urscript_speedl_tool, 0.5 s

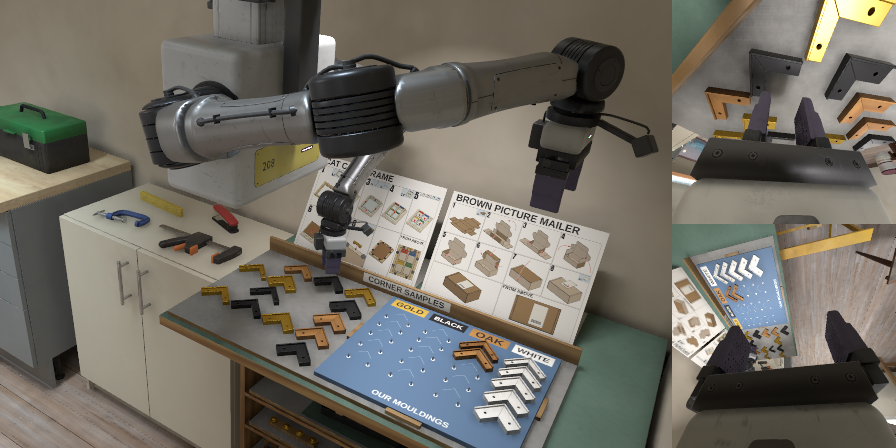R 338 313 816, 0 100 0, -53 0 -85, 94. L 42 810 1439, 0 100 0, 22 0 -98, 32. Base. Camera 902, 3 43 90, 100 -7 0

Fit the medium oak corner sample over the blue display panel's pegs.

speedl(in_tool([0.000, 0.000, 0.000, 0.00, 0.00, 0.00]), a=5) # right
rq_move(0) # right
speedl(in_tool([-0.127, -0.172, 0.035, 0.00, 0.00, 0.00]), a=5) # left
rq_move(168) # left
set_base([0.000, 0.000, 0.000])
